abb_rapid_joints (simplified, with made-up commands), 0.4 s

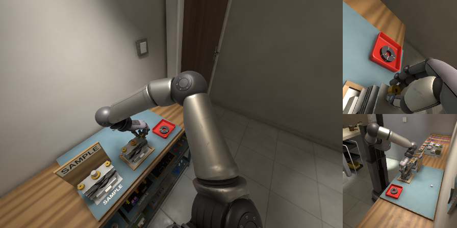R joints 129 29 40 98 104 94 -29, 479 -207 119, 0 0 -100, -20 -98 0, 11, tips 12 28 104, 21 51 105, 5 52 105, -8 34 49. Torso joints 764. Base. Camera 113 -58 584, 54 -51 -67, -69 -73 0
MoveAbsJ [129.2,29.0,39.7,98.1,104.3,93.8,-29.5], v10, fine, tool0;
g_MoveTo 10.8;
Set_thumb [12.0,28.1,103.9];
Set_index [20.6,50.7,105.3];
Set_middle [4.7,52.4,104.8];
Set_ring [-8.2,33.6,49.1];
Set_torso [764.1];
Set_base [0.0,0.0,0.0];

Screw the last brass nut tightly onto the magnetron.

MoveAbsJ [122.6,25.4,39.7,79.4,124.7,103.3,-5.7], v200, fine, tool0;
g_MoveTo 0.0;
Set_thumb [14.8,43.6,98.4];
Set_index [18.7,42.9,102.5];
Set_middle [4.6,46.1,102.0];
Set_ring [-8.2,34.6,47.9];
Set_base [-0.2,0.1,0.0];
